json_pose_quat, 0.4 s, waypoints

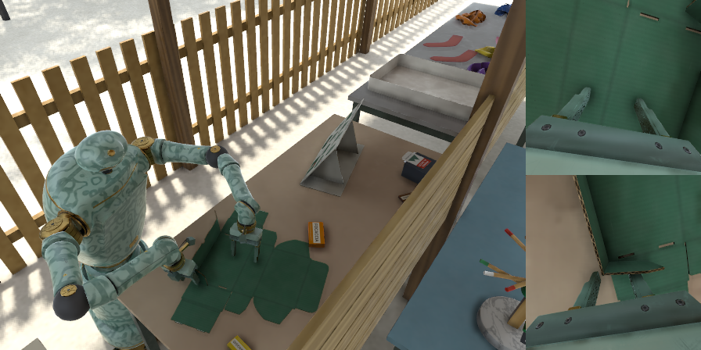R 515 -134 32, 13 21 -97, 99 -2 13, 48. L 655 35 17, 1 -27 -96, -100 -1 0, 79. Base. Camera 1064 -775 1178, -28 71 -65, 94 35 -3
{"right": {"position": [0.515, -0.134, 0.032], "rotation": [0.029, -0.705, -0.698, -0.120], "gripper": 0.048}, "left": {"position": [0.655, 0.035, 0.017], "rotation": [0.094, 0.706, -0.696, 0.097], "gripper": 0.079}, "base": [0.000, 0.000, 0.000]}

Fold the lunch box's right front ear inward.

{"right": {"position": [0.517, -0.073, 0.044], "rotation": [0.077, -0.703, -0.703, -0.073], "gripper": 0.017}, "left": {"position": [0.654, 0.035, -0.002], "rotation": [0.093, 0.705, -0.697, 0.094], "gripper": 0.080}, "base": [0.000, 0.000, 0.001]}
